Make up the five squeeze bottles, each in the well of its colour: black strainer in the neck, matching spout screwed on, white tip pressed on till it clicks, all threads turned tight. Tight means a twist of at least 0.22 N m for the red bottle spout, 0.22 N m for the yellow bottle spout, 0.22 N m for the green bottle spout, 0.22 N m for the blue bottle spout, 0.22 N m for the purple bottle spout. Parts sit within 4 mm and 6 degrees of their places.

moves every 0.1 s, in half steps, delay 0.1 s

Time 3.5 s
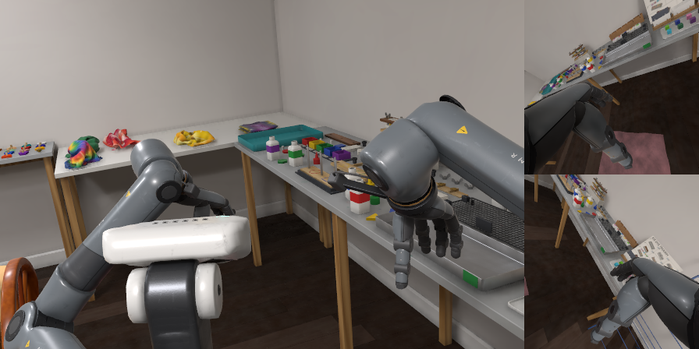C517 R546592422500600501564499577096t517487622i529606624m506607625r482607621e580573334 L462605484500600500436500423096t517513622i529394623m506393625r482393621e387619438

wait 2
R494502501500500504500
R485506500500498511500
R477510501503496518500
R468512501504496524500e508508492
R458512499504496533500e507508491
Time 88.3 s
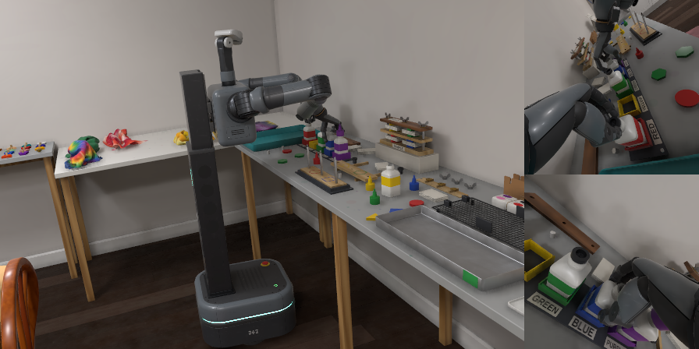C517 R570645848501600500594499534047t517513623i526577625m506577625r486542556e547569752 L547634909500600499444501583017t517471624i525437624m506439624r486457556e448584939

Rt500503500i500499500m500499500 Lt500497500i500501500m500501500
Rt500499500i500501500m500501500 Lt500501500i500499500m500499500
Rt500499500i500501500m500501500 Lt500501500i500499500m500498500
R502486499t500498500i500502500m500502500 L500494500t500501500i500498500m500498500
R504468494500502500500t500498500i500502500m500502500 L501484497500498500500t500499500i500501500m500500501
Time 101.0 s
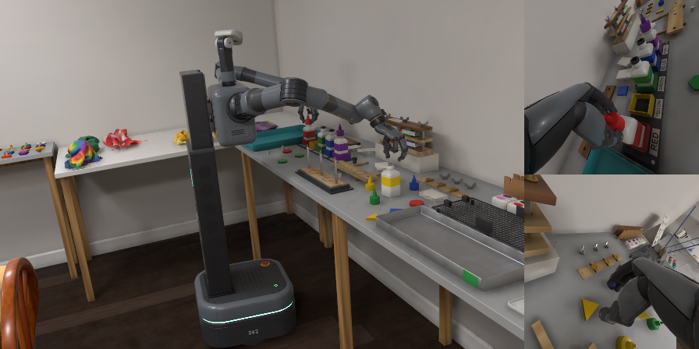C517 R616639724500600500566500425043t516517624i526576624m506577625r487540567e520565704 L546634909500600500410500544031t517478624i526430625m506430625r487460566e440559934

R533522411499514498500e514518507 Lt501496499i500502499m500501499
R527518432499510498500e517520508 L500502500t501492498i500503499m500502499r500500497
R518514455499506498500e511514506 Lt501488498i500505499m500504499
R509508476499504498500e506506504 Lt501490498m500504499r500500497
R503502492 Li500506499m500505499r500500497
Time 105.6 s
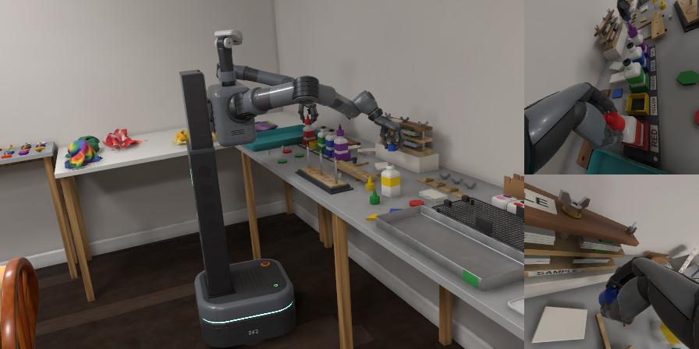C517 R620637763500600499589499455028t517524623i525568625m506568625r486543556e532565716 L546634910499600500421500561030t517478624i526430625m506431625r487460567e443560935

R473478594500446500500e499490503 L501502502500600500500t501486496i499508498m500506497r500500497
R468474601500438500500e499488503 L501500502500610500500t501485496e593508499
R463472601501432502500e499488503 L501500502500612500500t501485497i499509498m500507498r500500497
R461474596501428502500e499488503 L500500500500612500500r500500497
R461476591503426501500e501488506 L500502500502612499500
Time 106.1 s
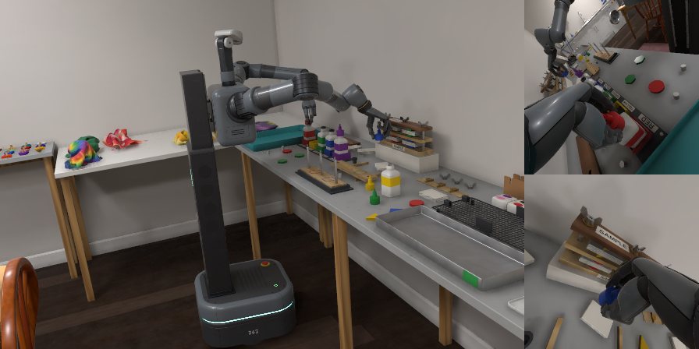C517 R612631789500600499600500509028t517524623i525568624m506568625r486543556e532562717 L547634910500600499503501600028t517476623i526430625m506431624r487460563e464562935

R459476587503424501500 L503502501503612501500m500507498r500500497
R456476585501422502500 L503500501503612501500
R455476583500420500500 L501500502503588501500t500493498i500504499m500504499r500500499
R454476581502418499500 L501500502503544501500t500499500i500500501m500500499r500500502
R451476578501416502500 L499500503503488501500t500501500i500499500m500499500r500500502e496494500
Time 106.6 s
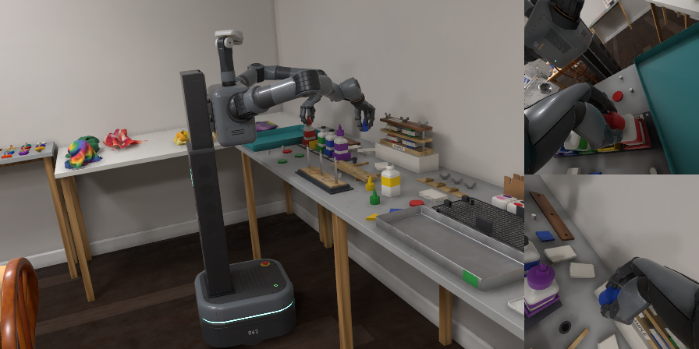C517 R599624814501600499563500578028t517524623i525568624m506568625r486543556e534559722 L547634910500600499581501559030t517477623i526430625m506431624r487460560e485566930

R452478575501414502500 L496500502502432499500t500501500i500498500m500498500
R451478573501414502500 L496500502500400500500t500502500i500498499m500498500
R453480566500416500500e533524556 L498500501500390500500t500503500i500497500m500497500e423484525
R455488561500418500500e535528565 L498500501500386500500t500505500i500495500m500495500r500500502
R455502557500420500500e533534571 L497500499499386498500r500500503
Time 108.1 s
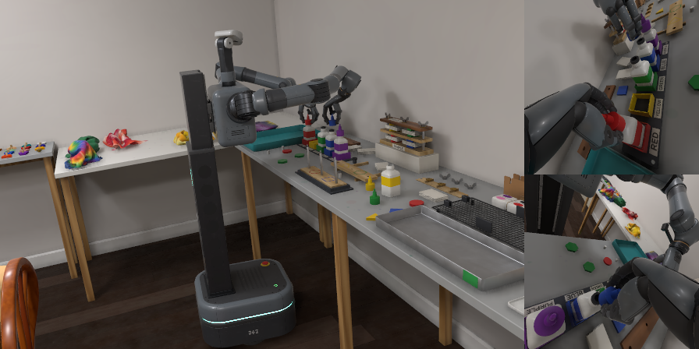C517 R572624850500600500416500555028t517524623i525568624m506568625r486543556e548574765 L547634909500600500410500544032t517478624i526429625m506429624r487460567e441560934

Lt500501500i500501500
Lt500499500i500502500m500500499
Lt501492499i500504499m500502499r500500499
Lt501485497i499507498m500504498r500500497
R499502498 L499502503500520500500t502483496i499509498m500506498
R498504494 L499502503501550502500m500506498r500500497
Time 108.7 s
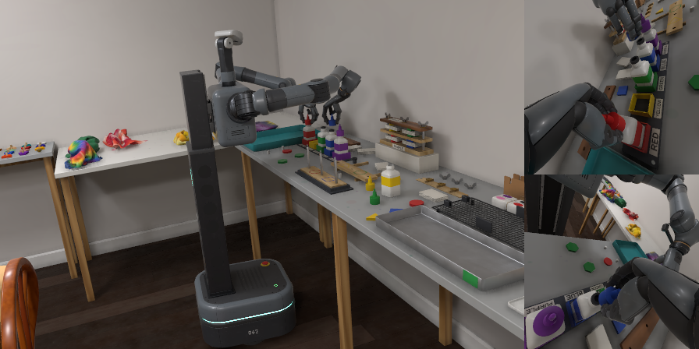C517 R571624850500600500416500555028t517524623i525568624m506568625r486543556e548574765 L547634909500600500410500544029t517477624i526431625m506432624r487460566e441560934

R494508492 L500500500501570502500i499510498m500507498r500500497
R494510492 L500502500500586500500r500500497
R493510490 L500500500500602500500t501485496r500500497
R495514493 L500500500500612500500e600508498
R497520497 L501502502501614502500r500500497
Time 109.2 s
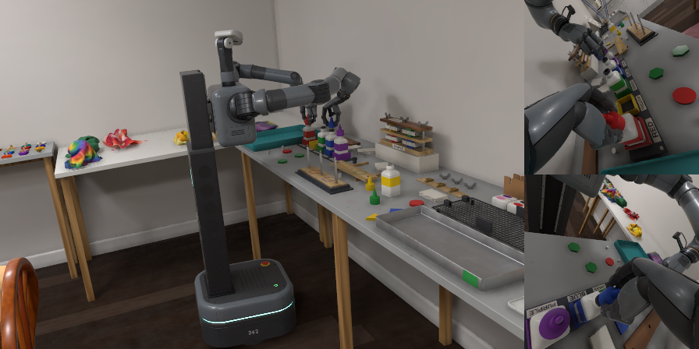C517 R570626848501600500416501555028t517524623i525568624m506568625r486543556e548575762 L546634910500600500456500590028t517476623i526430625m506432624r487460561e454561936

R499520498 L502502504501612502500
R500512500 L501502502501612502500
R500504500 L501502502503612501500t500485496r500499498e587516475
L501502502503610501500
L501500502503580501500
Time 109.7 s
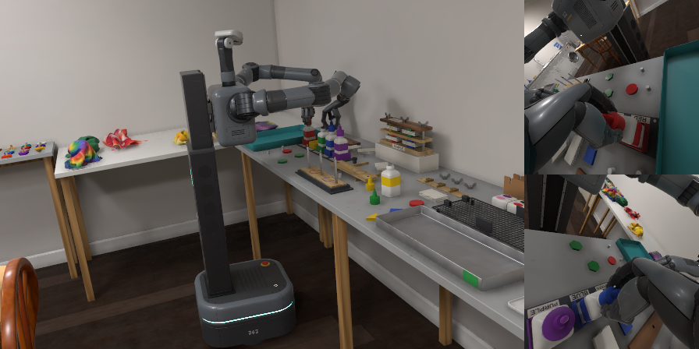C517 R570630847500600500416500555028t517524623i525568624m506568625r486543556e548577762 L547634910500600499555501583028t517476623i526431625m506432624r487459558e479565932

R498500501 L500500500503536501500r500498499
L499500503502508499500
hold
hold
hold
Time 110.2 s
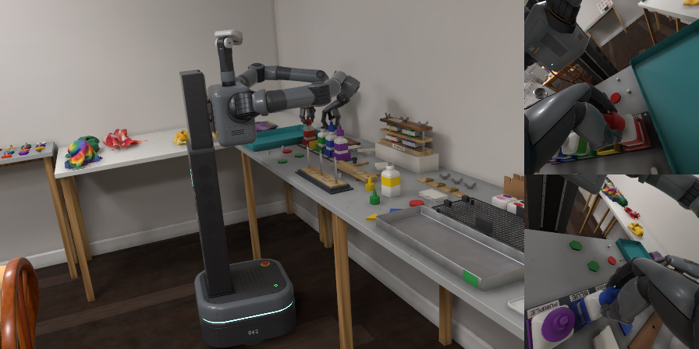C517 R570630847501600500416501555028t517524623i525568624m506568625r486543556e548577762 L547634910500600499581501558028t516476623i526431625m506432624r486457556e485566930

R502504499 Lt501490498i500506499m500504499
R500510500499500498500 L500500500500492500500t500498500i500502500m500501500
R498510501 L500500500500454500500t500501500i500499500m500499500e475490509
R498508501500508500500 L498502501502412499500t500501500i500499500m500498500
R500508500500550500500e497486449 L496500502500392500500t501501500i500498500m500498500
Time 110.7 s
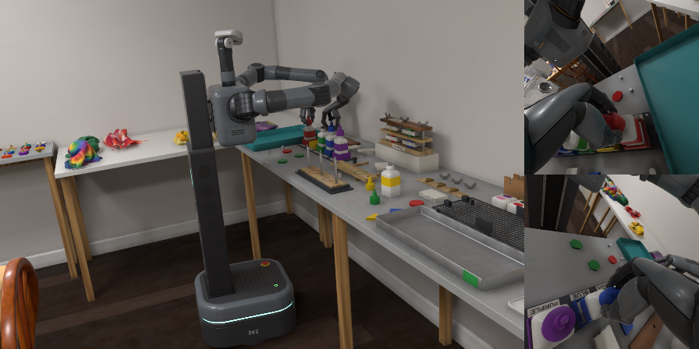C517 R570631847501600500416501555028t517523623i525568624m506568624r486543556e548577762 L547634910500600500572500569030t516478624i526430625m506431624r486457556e483565930

R499508498499592498500 L498500501497390499500t501502500i500497500m500498500e416484523
R498502496500610500500 L499498498499392498500t500505500i501493500m500494500r500501503
R497500497502608499500 L498496496500398500500t500505500i501495500m500494500r500501505
R497500499502594499500e476424456 L497498497497412499500t500503500r500501505
R498500501502578499500 L497500499497426499500r500501505
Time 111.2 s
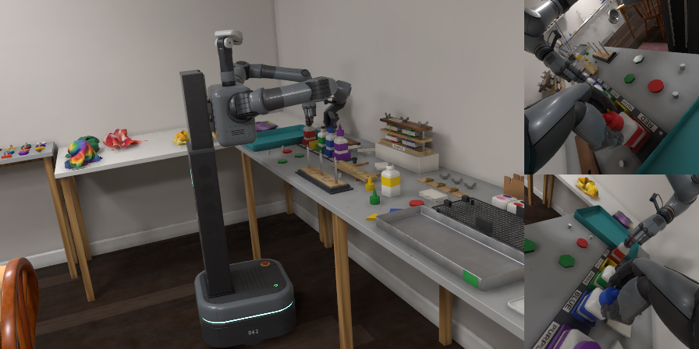C517 R569632847501600498483502599028t516523623i525567624m506568624r486543556e544564743 L546634910499600501476499597042t516482623i526424625m506424624r487458559e458561936

R500500500502570499500 L500500500499434498500r500501505
R497500499502568499500e488468492 L500500500500436500500r500501505
R496498500502572499500e503522486 L499500498500434500500
R498500501502576499500e514566483 L498500496500430500500
R501500502502580499500e517568499 L500500496499434498500t501497500i500505499m500502500
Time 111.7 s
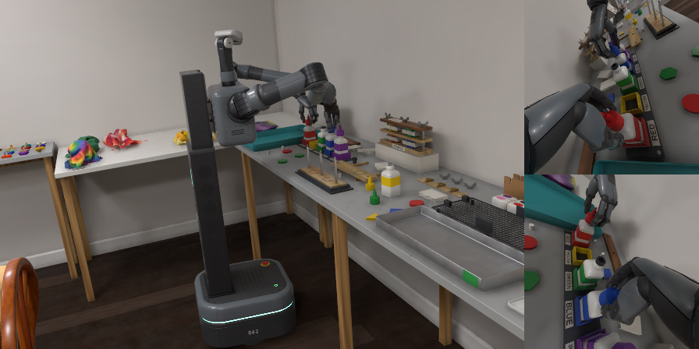C517 R569632848501600499541501591028t516523623i525567624m506568624r486543556e542558741 L546635910499600500428499570043t516483623i526423625m506423624r487459566e447560935

R501500502502596499500 L501498497499458498500t501495500i499507499m500505500
R502500504500612500500t503516497 L500496500
R502500504500618500500e516504591 Lt500496500i500504500m500505500
R502500504499618498500 L501502502500506500500t500496500i500504500m500505500
R501498502499606498500 L499504503500532500500i500504500
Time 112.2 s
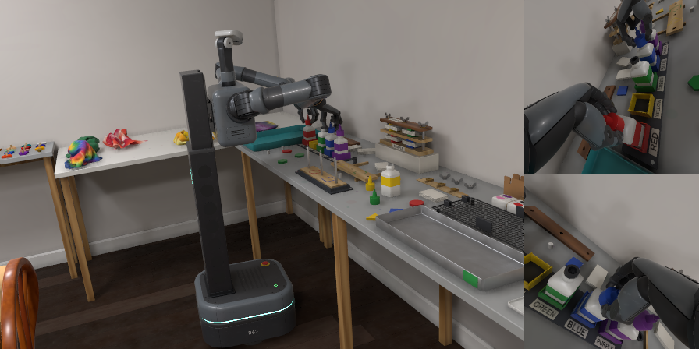C517 R570632848500600500599499513028t516523623i525568624m506568624r486543556e547569757 L546634909500600500410500544032t517478624i526430624m506429624r487459566e441560934

R500498500497590499500e498506586 L498502501501560502500t500501500i500499500m500505500
R500500500498576501500t502511498i500496499m500494498 L500502500501576502500t500495499i500502499m500501499
R499500503498546501500t500503500i500499500m500498500 L502502499500592500500t500489498i500505499m500503499r500500497
R498498501498506501500t500499500i500501500m500501500 L501500502500606500500t501483496i499508498m500504498e590508502
R499498498498448501500t500499500i500501500 L500500500500612500500m500505498
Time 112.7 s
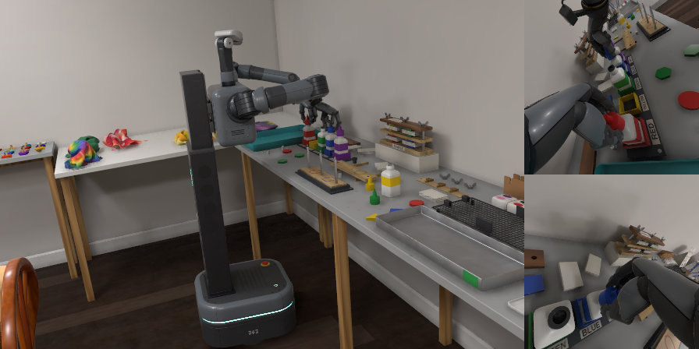C517 R570632848501600500587499451029t517523624i525568624m506568625r486543556e547571771 L546635910500600500446500584030t517477623i526431624m506431624r487459566e451560935

R498502496500404500500t500499500i500502500m500502500e504482413 L502500499500614500500i499510498m500507498r500500497
R498502494501384502500t500498500i500502500m500503500 L501500497501614502500e603514481
R496500495501380502500t500495499i501506500m500507499r500499502 L502500499503612501500r500500497
R497500497500378500500i501506500r500499505 L501500502503612501500r500500497
R497500497500382500500t500497500m500504500r500499505e482496418 L501500502503602501500t500490498i499507499m500504499r500500498e563510475
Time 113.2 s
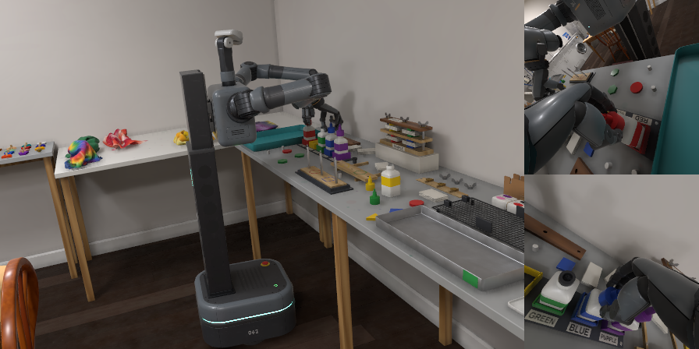C517 R569632848501600499596500527036t517520624i526571624m506572625r486542556e547568751 L547635910500600499545500590028t517476623i526431625m506432624r487459561e476564933

R499498498500396500500r500499505e483480446 L501500502503562501500t500497500i500502500m500501500r500500501
R501498497503410501500r500499505e486470473 L501498502t500501500i500499500m500499500
R502496499503418501500r500499505 L498500505502494499500t500501500i500499500m500499500
R502498499500422500500 L497500503500466500500t500501500i500498500m500498500
R503498501500426500500e507524506 L498500501500444500500t500502500i500497500m500497500
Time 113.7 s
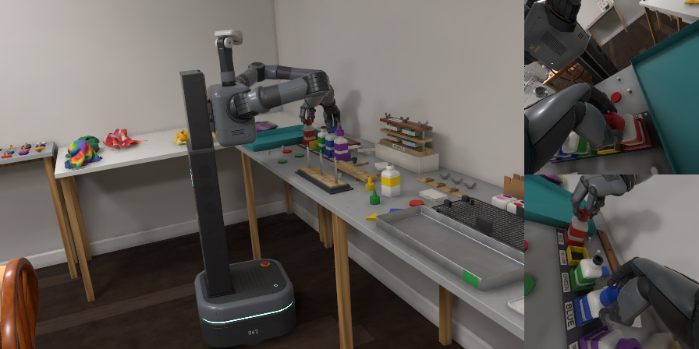C517 R569633847501600499537501593043t516516624i526576624m506576625r487540565e543563739 L547635910500600500580500560031t517478624i526430625m506430624r487459561e485565929

R501500502500426500500r500500501e515568509 L500500500500432500500t500505500i501494500m500494500r500500501
R500500500500416500500e519604524 L500500500500422500500r500500503
R501500497500404500500e518600551 L500500500500410500500r500501504e432486519
R503500497498392501500 L498500501500400500500r500500504
R503500501498384501500t500501500m500499500 L497498499499394498500r500500503
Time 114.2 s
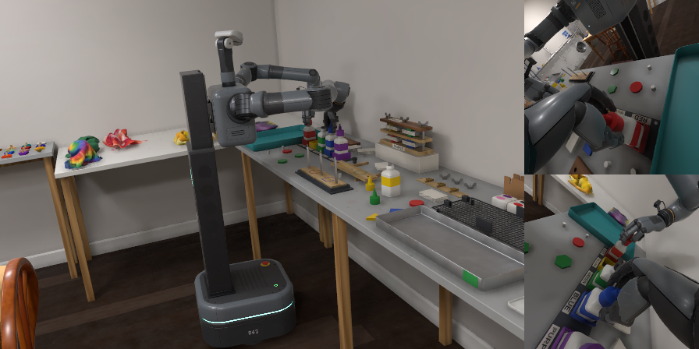C517 R570632847501600499463501593043t516517624i526576624m506576625r487540567e547581745 L547635910500600501526500597042t517482624i526423625m506424625r487459564e472563934

R499500503498412501500t500506500i500496500m500495500 L496500500499390498500
R498496501498458501500 L498500501499388498500
Ri500496500m500495500 L497500497499398498500
R500500496t500504500i500496500m500495500 L499498494499412498500
R501504497t500504500i500496500m500495500 L502498495499422498500t500499500i500502500m500501500
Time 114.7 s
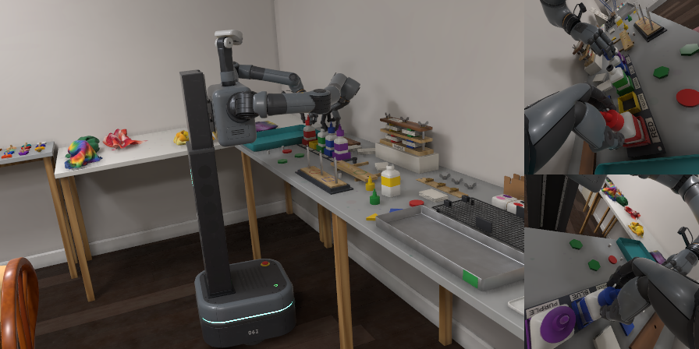C517 R570632847500600500416501555034t517522624i526572624m506571625r487540567e548585762 L546635910499600500434499575043t517483624i526423625m506424625r487459567e448560935

R501504502499534498500t500504500i500496500m500499500 L503498497499446498500t500495500i499506500m500505500
R501502502499582498500t500499500i500496501e496490417 L499498498
R499502498502606499500t501505499i500499500m500497499 Lt500495500i499506500m500505500
R497500497502606499500t502512497i500496499m500494498r500500497e485458411 L498500496502500499500t500496500i499507500m500505500
R496500500503598501500t503518496i500494498m500491497 L498504501500510500500t500496500i499507500m500505500
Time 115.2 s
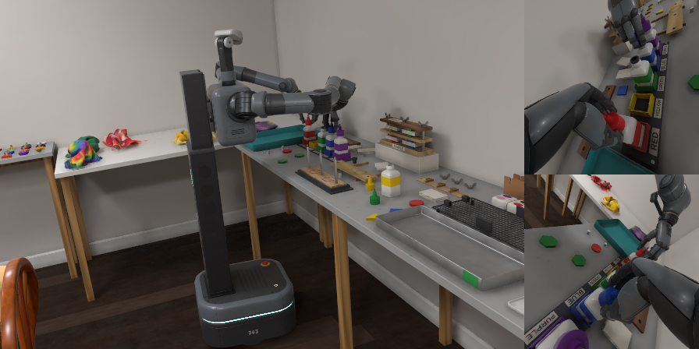C517 R570632847502600498451502587031t516522624i526569625m506570625r487540567e547583748 L546634909500600499410500544033t517478624i526429625m506429625r487459567e441559934

R496500502502590499500t502517496r500500497e486452452 L498504505500538500500t500501500i500502499m500505500
R497500503502582499500i500494498m500490497r500500497e488454472 L500504504501564502500t500495499i500504499m500501499
R499498503502580499500r500500497 L501502502501576502500t500489498i499507498m500503499r500500497
R499500503502584499500r500500497 L502500499500580500500t501482496i499510498m500504498
R499500503502588499500 L502498499500582500500m500505498r500500497e570500500
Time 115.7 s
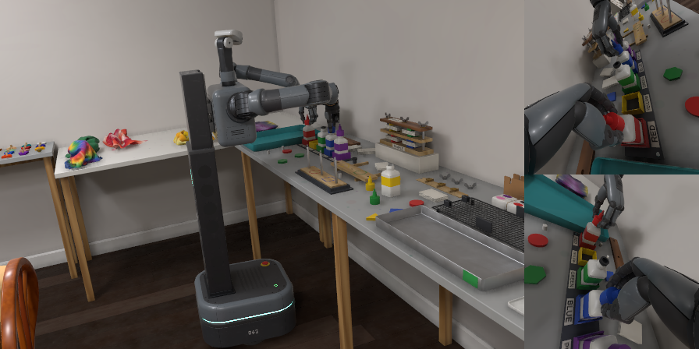C517 R569633847501600499531501595028t516524623i525568624m506569625r487540562e544572737 L546635910499600500434499575029t517478624i525432625m506432624r487459566e448560935

R499500503502598499500r500500497 L500498500500592500500t501484496i499511497m500507498r500500497
R499500503502610499500e516506561 L503498501500604500500r500500497
R502500504502618499500 L501502502500610500500
R502500504500620500500r500501498 L502502504500612500500r500500497
R502498504500620500500e508510610 L501500502503612501500e587512475
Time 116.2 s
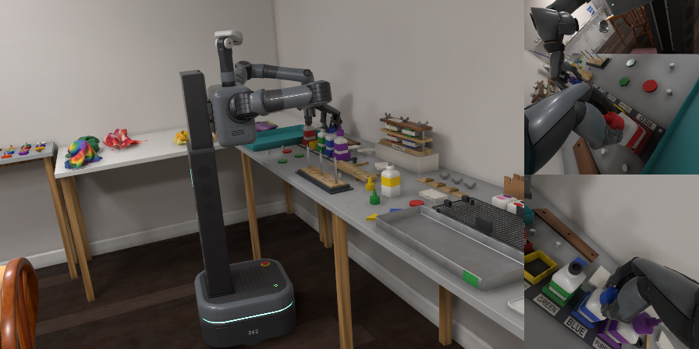C517 R569633848501600500598499521028t516524623i525568624m506569625r487540558e548575754 L546635910501600499525501597027t517476623i525432625m506432624r487459561e474564933

R501500502497620499500e497484615 L502500499503612501500
R500498500497590499500r500501499e491466589 L502500499503582501500r500499498
R497498499497542499500 L500500500503538501500
Lt500487497i499510498m500505498r500499498
Rt502511498i500497500m500492498r500501500 Lt500489498i499508498m500504499r500499498
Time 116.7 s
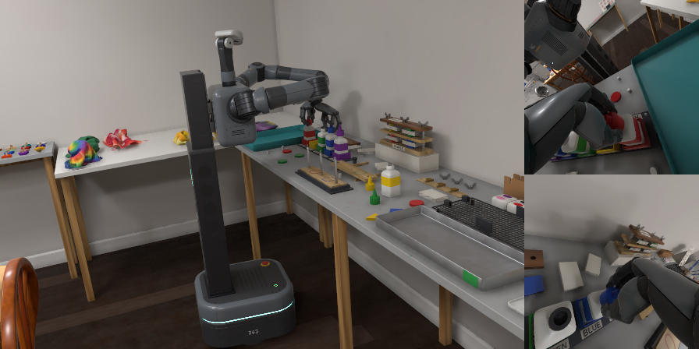C517 R570633848501600500587499450028t516525623i525568624m506569625r487542557e547572771 L547635910500600499581501559027t517476623i525432625m506433624r487459558e485565929

Lr500499499
hold
Rt501511498i500496499
hold
Rt501510498m500493498 Lt501489498
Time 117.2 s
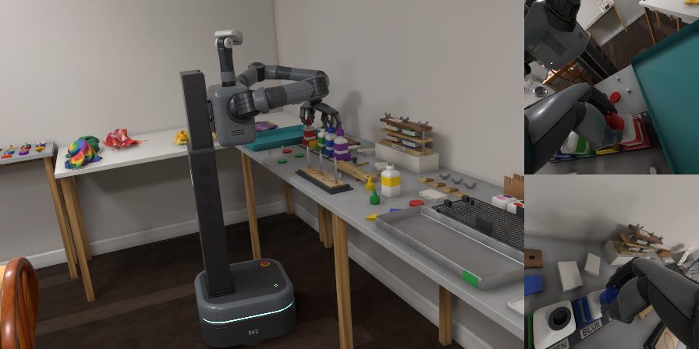C517 R569632848501600500587499450028t517524624i525569625m506569625r486543556e547572771 L547635910500600500581500559028t517477624i525432625m506432625r486458557e485565929

Rt500505499i500499500m500497499 L500498500t500495499i500503499m500502499
R500498500t501500500i500501500m500501500e498484501 Lt500501500i500499500m500499500
R500498500500466500500t500499500i500502500e499466477 L500498500500468500500i500499500
R500500500500418500500t500498500i500502500m500502500 L497500499500424500500t500502500i500498500m500498500
R497500497500388500500t500498500i500502500m500502500 L496500500500396500500t500502500i500498500m500498500
R496500495501380502500t500496500i500504500m500504500 L497498499499388498500t500504500i500496500m500496500e417484525
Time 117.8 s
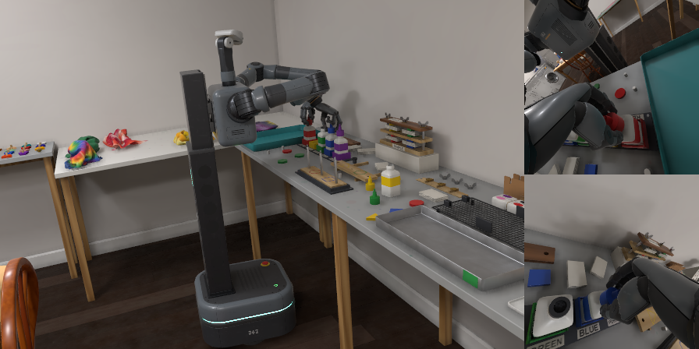C517 R570633849501600499597499476032t517522624i526570625m506571625r486543556e547567765 L547635910500600500563500578032t516479624i526430625m506431625r486457557e481564931

R496498495501380502500t500495500i501505500m500506500r500498504 L499498498499388498500t500505500i501493500m500492500r500501504
R498500496500380500500m500504499r500499505 L499500498497386499500m500494500r500502506
R498500496500390500500i500503500r500499505e484494433 L497500499497396499500t500501500i500497500r500502507
R501500497503406501500r500499506 L498498501499412498500r500501506
R504498498503416501500r500499505 L500498500499422498500r500500504
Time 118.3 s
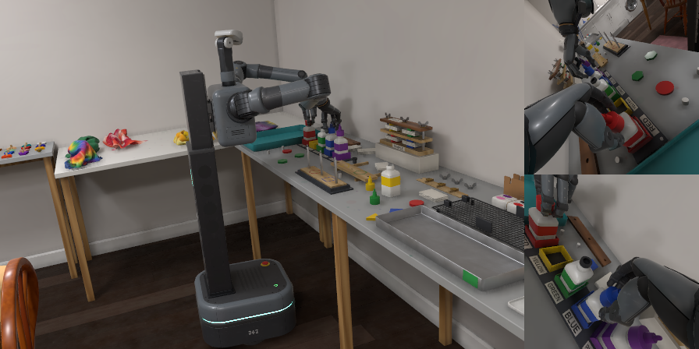C517 R569633848501600498568501573043t517517624i526576625m506577624r487542561e545566741 L546635910499600500468500595044t516484624i526423625m506423625r487459562e458561936

R504500498500420500500r500499504 L499500498500424500500r500500503
R504498498500424500500 L499500498500428500500
R502498499500424500500e510544509 L499500498499430498500t500499500i500502500m500501500
R500498500500418500500e519598518 L499500498499450498500t500495500i499506500m500505500
R502502499500406500500e518612542 L501498497499476498500i499506500e486500497
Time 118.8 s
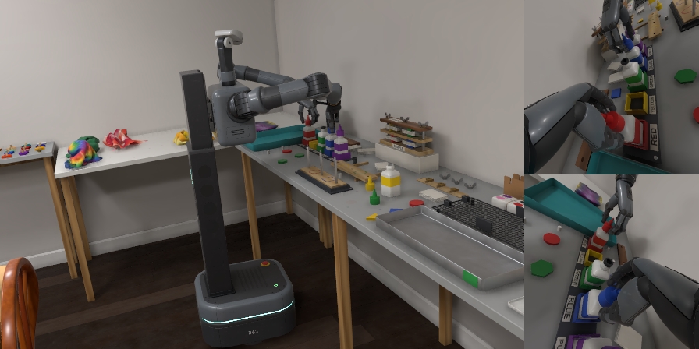C517 R570632847502600499501501600043t517517624i526577625m506577624r487540566e545568740 L546635910499600500415499553043t516483624i526424625m506423625r487460567e443560935

R506504498499396503500 Lt500495500i499507500m500505500
R502504499498386501500 Lt500496500i499507500m500505500
R499496503500398500500t500505500i500496500m500496500 L499500503500512500500t500496500i499507500m500505500
R496498502498444501500i500495500 L497502503500540500500t501500500i500502500m500505500
R500498500497482499500t500505500m500496500 L498502501501564502500i500501499m500503500
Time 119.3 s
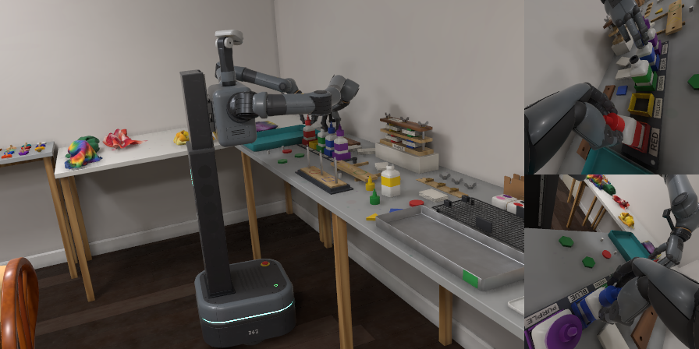C517 R570633848500600501418500557040t517519624i526575625m506575624r487540566e548586761 L546635910500600500413500549030t516478624i525432626m506431625r487460567e443560935

Rt500505500i500495500m500496500 L501502497501580502500t500493499i499506498m500502499r500500499
Rt500504500i500495500m500496500 L502502499500594500500t500486497i499509498m500504498r500500497e578502503
R500502500500520500500t500504500m500496500 L501500502500606500500t500481495i499511497m500506497
R500502500499564498500t500500499i500501500m500495500e498490431 L501498502500612500500t500482496m500507498r500500497
R501502497499600498500t500506499i500498500m500499500 L502500499501610502500r500500497
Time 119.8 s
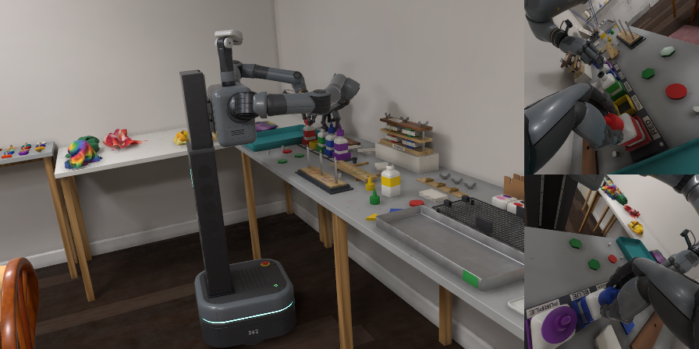C517 R570632848501600500419501559030t517523624i526569625m506570624r487540566e548586760 L546635910500600500468500595028t517477624i525434625m506432625r487460564e457560935

R498500496502606499500t501512498i500495499m500497499r500500498 L502498499501604502500t501484496m500508497r500500497e593514484
R496498500503602501500t502517496i499491498m500496498r500500497e485456426 L502500499501596502500r500500497
R496500502503596501500m500494497 L501502502500590500500
R494500502502588499500t503516496i499489497m500493497r500500497 L499502503503584501500r500500497
R494498502502586499500m500493498r500500497e493508473 L501500502503574501500t501488498i499507499m500505499r500500498
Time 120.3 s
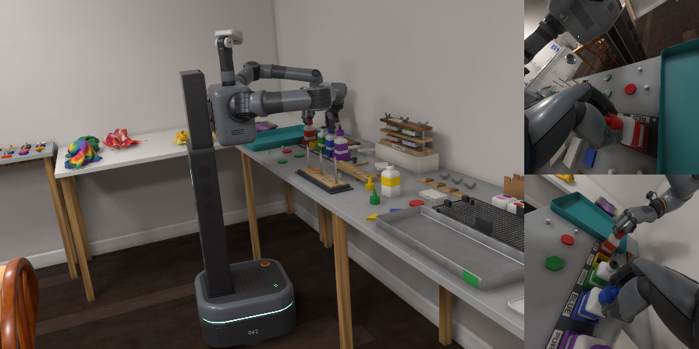C517 R570633847501600498496502600028t516525623i526571625m506569624r487540564e545577740 L547635910500600499556501583028t516477623i525434625m506432624r487460560e479564932

R496498502502592499500e500544491 L502498499503544501500t500497500i500502500m500501500r500500501
R499500503502598499500r500500497e506540513 Lt500501500i500499500m500499500
R500500504501606497500 L498500501502470499500t500501500m500499500e485490505
R498498505501614497500 L497500503500424500500t500502500i500498500m500498500
R498498505499618498500t504516496r500501498e517510589 L497500503500396500500t500502500i500498500m500498500
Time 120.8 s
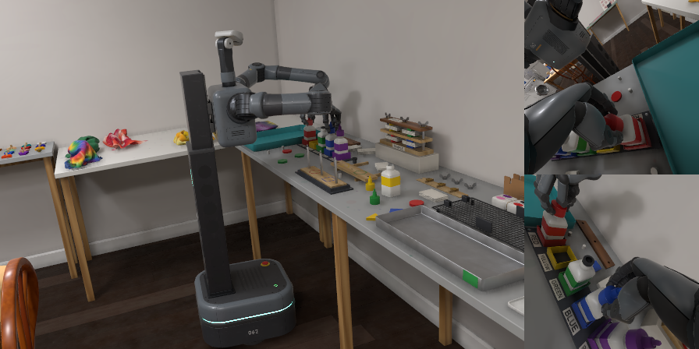C517 R569633847500600499575501567028t516525623i526570625m506569624r487540560e546582740 L547635910500600500576500565031t516479624i525433625m506431625r487460560e484565930

R502500504499620498500 L496502502500388500500t500506500i501492500m500494500r500500501
R503500503499620498500e507498612 L498500501499386498500t501505500i501492500r500500504
R501502502497618499500t503514497i499490498m500494498r500501499e501458613 L497502499497386499500t501502500r500500505
R500498500497586499500t501507499i500496499m500498499e495440585 L499498498497386499500e442492508
R500496500497538497500t499500500i500501500m500501500r500500501e494454542 L500498500500386500500r500500503
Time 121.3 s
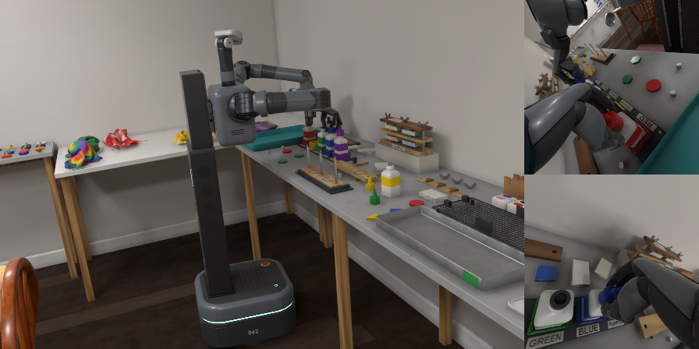C517 R569633848500600501594500465028t516525623i526570625m506568624r487541558e548581766 L546635910500600500486499599043t517484624i526424625m506424625r487460564e463561935

R502498495497486499500t500499500i500501500r500499501e499462492 L498500496501396497500
R500498496498446501500t500499500i500502500m500502500 L499496494500414496500
R498500496500426500500t500498500i500502500m500502500e503480436 L499496494499424498500t500498500i500503500m500502500
R499502498500410500500t500496500i500504500m500504500 L500498496499448498500t500494500i499507500m500506500
R499502498500392500500t500494500i500504500m500506500r500499504e494488405 L501498497499476498500
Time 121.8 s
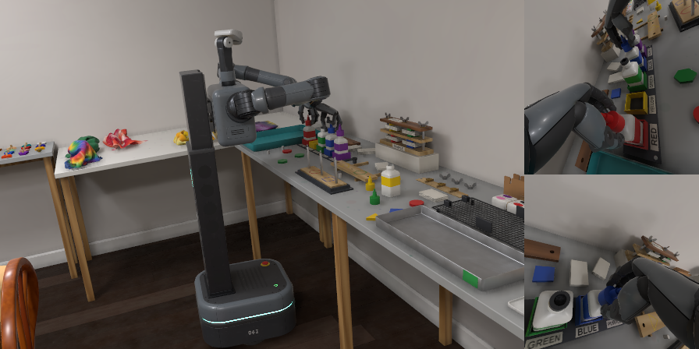C517 R569633848501600500598499481032t516523624i526573625m506571624r487541558e548571763 L546635910499600500415499553042t517483624i526424625m506424625r487460567e443559935

R499500498499382503500t501495500r500499506 Lt500495500i499507500m500506500
R498500496501380502500 L500500500t500496500i499507500m500506500
R498498496503392501500r500500505e483488435 L498502501500522500500t500501500i500502500m500506500
R501498497502408499500e485468465 L499502503500552500500t500498499i500504499m500502499
R503498501500418500500 L499502503500570500500t500491498i500506498m500503498r500500499
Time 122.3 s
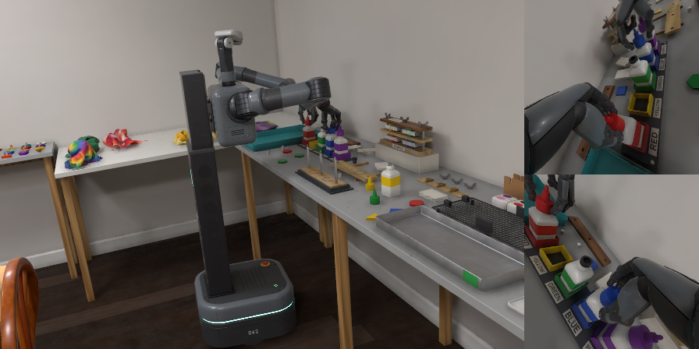C517 R569633847501600499568500573043t517517624i526576625m506577624r487540564e545569740 L546635909500600500413500549031t517479624i525432626m506432626r487460567e442560934

R504500500501424502500 L501502502500574500500t501484497i499509498m500504498r500500497
R506500499501426502500 L503500501500574500500t501482496i499509497m500505498
R504500498500426500500e510532513 L502500499500570500500i499510497m500506498r500500497
R500498500500418500500e517582519 L500500500500576500500i499511497r500500497
R500500500500406500500e519602538 L501500502500586500500m500507498r500500497
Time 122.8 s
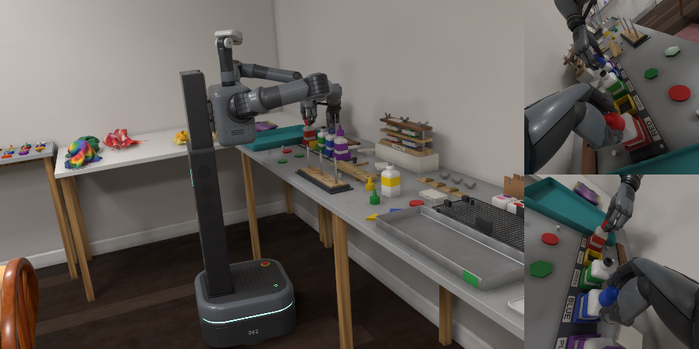C517 R570633847501600499503501600043t517517624i526577625m506577624r487540566e544567740 L546635910500600500460500591028t517477623i525432625m506433624r487460564e456559935

R501502497498396501500 L503502501500596500500r500500497
R502502499498388501500 L503502501503606501500
R501500502498396501500t500504500i500496500m500497500 L501502502503610501500r500500497
R498498501498438501500t500506500i499495500m500496500 L501500502501610502500
Ri499495500m500496500 L500500500502598499500t500490498i499507498m500504498
